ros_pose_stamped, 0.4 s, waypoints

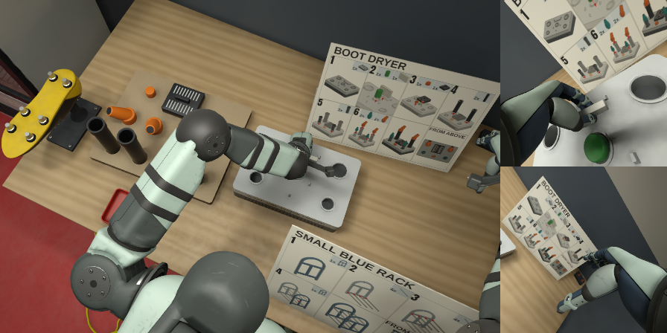R 561 -318 375, 0 0 -100, 98 22 0, 81, tips 13 -10 103, 18 89 104, 3 90 105, -11 90 102. L 556 5 84, 4 -18 -98, -95 -31 2, 8, tips 12 -25 104, 20 -44 104, 6 -47 103, -8 -36 47. Base. Camera 106 -39 1124, 32 15 -94, 44 -90 1
right_pose: {position: {x: 0.5612, y: -0.3183, z: 0.3748}, orientation: {x: 0.625, y: 0.780, z: 0.001, w: 0.002}}
right_gripper: {position: 0.0806}
right_thumb: {thumb_x: 0.0125, thumb_y: -0.0103, thumb_z: 0.1033}
right_index: {index_x: 0.0178, index_y: 0.0890, index_z: 0.1043}
right_middle: {middle_x: 0.0033, middle_y: 0.0896, middle_z: 0.1053}
right_ring: {ring_x: -0.0106, ring_y: 0.0899, ring_z: 0.1022}
left_pose: {position: {x: 0.5563, y: 0.0046, z: 0.0837}, orientation: {x: 0.805, y: -0.586, z: 0.071, w: 0.063}}
left_gripper: {position: 0.0084}
left_thumb: {thumb_x: 0.0117, thumb_y: -0.0248, thumb_z: 0.1043}
left_index: {index_x: 0.0199, index_y: -0.0444, index_z: 0.1043}
left_middle: {middle_x: 0.0057, middle_y: -0.0472, middle_z: 0.1034}
left_ring: {ring_x: -0.0083, ring_y: -0.0361, ring_z: 0.0470}
base: {forward: 0.0000, left: 0.0000, turn_left: 0.000}

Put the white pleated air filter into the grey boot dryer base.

right_pose: {position: {x: 0.5647, y: -0.3190, z: 0.3730}, orientation: {x: 0.625, y: 0.780, z: 0.000, w: 0.001}}
left_pose: {position: {x: 0.5545, y: 0.0019, z: 0.1043}, orientation: {x: 0.805, y: -0.586, z: 0.066, w: 0.068}}
left_gripper: {position: 0.0143}
left_thumb: {thumb_x: 0.0125, thumb_y: -0.0216, thumb_z: 0.1042}
left_index: {index_x: 0.0198, index_y: -0.0488, index_z: 0.1046}
left_middle: {middle_x: 0.0057, middle_y: -0.0525, middle_z: 0.1044}
left_ring: {ring_x: -0.0083, ring_y: -0.0361, ring_z: 0.0469}
base: {forward: -0.0002, left: 0.0001, turn_left: 0.000}
